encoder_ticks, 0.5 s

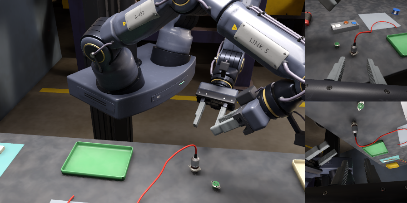R joints -15 63 -37 51 2 115 167, 488 -241 1024, -71 -7 -70, 9 -100 1, 34. L joints -13 57 13 114 124 26 -3, 410 -159 942, 19 -85 -50, -98 -22 1, 45. Torso joints 563. Camera 701 -742 1405, -54 66 -52, 77 64 0
1881,2761,1628,2628,2073,3354,3944,34,1895,2691,2200,3343,3456,2340,2016,45,563

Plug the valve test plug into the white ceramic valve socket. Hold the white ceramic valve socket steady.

1881,2760,1627,2632,2073,3350,3943,34,1895,2692,2200,3343,3456,2340,2016,45,563
